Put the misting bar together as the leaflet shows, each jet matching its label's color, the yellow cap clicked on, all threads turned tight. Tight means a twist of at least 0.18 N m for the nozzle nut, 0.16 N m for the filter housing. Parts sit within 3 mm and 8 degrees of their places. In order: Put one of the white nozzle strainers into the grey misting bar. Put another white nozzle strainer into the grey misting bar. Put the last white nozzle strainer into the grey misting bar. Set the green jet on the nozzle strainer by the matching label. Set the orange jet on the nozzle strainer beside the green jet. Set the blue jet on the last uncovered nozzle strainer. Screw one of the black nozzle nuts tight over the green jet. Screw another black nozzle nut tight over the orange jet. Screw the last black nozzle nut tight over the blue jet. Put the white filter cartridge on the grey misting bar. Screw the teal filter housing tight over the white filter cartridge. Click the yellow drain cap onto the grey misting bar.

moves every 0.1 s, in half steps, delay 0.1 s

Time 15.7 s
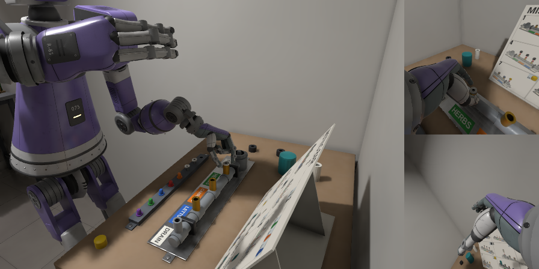C525 R473511354549524584586470458096t515488623i521606624m504606625r487607622e367550313 L511605424524582448410500457019t515477624i515428626m506458572r490460565e421591484

L494464515500508500500m500499502
L479460538500512500500
L465466559500514500500
L455476575500516500500m500499501e463460600
L452486583500516500500e447444610
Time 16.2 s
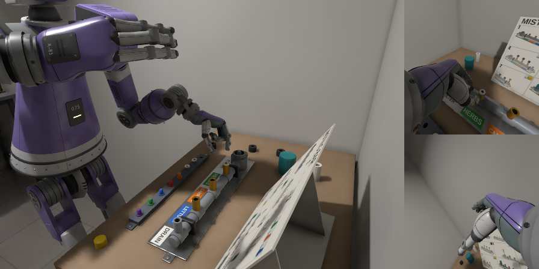C525 R473511354549524584586470458096t515488623i521606624m504606625r487607622e367550313 L504596436519582446406500467020t515477624i515428626m506457574r490460566e418586500

L449494586500516500500
L447502584500516500500
L446512580500514500500
L445522575500514500500
L448536566500516500500
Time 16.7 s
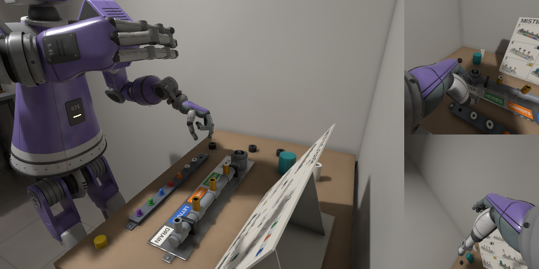C525 R473511354549524584586470458096t515488623i521606624m504606625r487607622e367550313 L489598458511582444402500481020t515477624i515428626m506456574r490460566e398564524

L455546549500516500500
L469550525500514500500
L483546504500514500500
L492536494501512502500
L498524491501508502500
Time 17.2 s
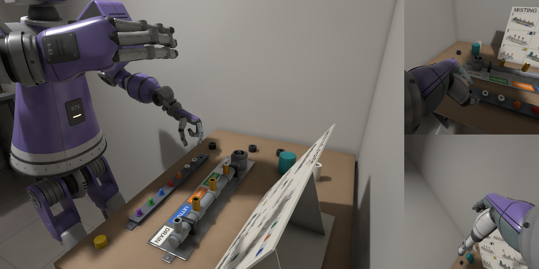C525 R473511354549524584586470458096t515488623i521606624m504606625r487607622e367550313 L482610463503582443400500495020t515477624i515428626m506456574r490460566e395553531

L501510494
hold
hold
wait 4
L505510483
L510520468500502500500
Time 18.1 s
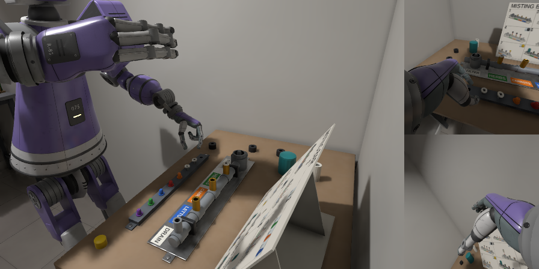C525 R473511354549524584586470458096t515488623i521606624m504606625r487607622e367550313 L482611462502582443400500496020t515477624i515428626m506456574r490460566e397555530

L511528463
L508530465t500497500i500505499
L504526471t500495500i500507499
L501520479
L500510490t500496500i500505500
